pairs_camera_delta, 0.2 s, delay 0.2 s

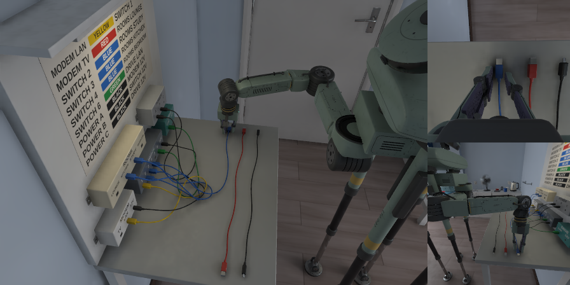R 66 -62 1376, 5 55 83, 98 12 -14, 24. Base. Camera 894, 0 -75 -67

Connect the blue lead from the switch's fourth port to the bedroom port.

position x=+0 y=+1 z=+1 rotation rx=+0.0 ry=+0.0 rz=+0.0 grip=-24
